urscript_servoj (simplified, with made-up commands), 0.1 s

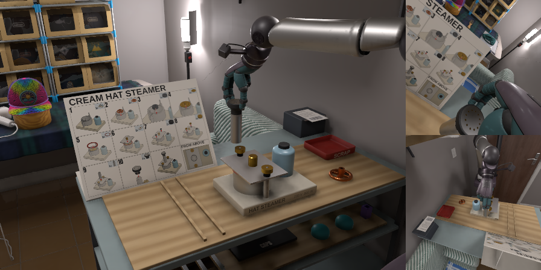R joints 6 26 24 68 -26 55 26, 663 89 243, -1 0 -100, 100 -9 -1, 46, tips 15 15 124, 24 76 125, 6 77 125, -10 42 56, -22 42 51. Torso joints 591. Base. Camera -161 690 586, 79 -47 -40, -52 -85 -2
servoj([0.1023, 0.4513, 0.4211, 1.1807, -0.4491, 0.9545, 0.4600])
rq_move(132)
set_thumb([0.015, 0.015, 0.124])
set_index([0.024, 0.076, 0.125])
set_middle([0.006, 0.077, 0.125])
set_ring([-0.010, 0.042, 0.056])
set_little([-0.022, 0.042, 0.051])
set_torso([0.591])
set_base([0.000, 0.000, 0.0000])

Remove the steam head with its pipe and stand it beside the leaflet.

servoj([0.0919, 0.5290, 0.3853, 1.2326, -0.4881, 0.8210, 0.4964])
rq_move(171)
set_thumb([0.016, 0.037, 0.120])
set_index([0.023, 0.065, 0.123])
set_middle([0.006, 0.065, 0.122])
set_little([-0.021, 0.041, 0.051])
